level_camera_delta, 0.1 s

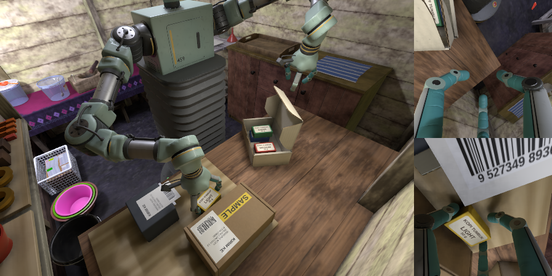R -56 584 348, 8 99 10, 19 -11 98, 70, tips 0 -57 146, 16 9 147, -47 28 146. L 338 400 740, 4 95 31, -55 -24 80, 57, tips 0 37 147, 31 -18 146, -32 -18 146. Base. Camera 1435, -4 68 73, 100 6 0

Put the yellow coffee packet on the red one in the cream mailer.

R500500500500500500497t500500500i496498500m500500500 L500500500500500500501t500501499i500500500m500500501 B500500500
